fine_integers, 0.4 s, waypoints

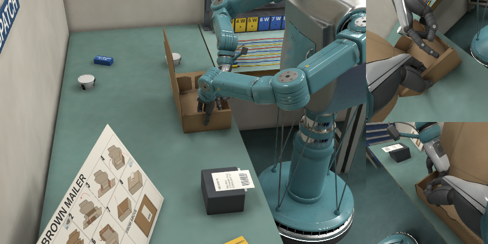R 385 -7 836, -36 48 -80, 92 32 -21, 0, tips 33 78 94, 29 110 122, 6 41 64. L 504 46 805, 8 17 -98, 6 98 17, 5, tips 15 -40 123, 21 -59 123, 4 -62 123. Base. Camera 915 1273 1753, -21 -78 -59, -96 27 -1
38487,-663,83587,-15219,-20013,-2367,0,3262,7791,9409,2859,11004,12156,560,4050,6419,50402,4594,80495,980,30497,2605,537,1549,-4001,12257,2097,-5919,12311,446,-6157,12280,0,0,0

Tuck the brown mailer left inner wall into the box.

40956,-2923,82007,-11323,-24480,-2635,0,3341,7815,9501,2806,11002,12134,606,3985,6408,50280,4485,79974,1031,30533,2610,0,1750,-5415,11744,2081,-5347,12127,449,-6170,12270,-1,-4,-2
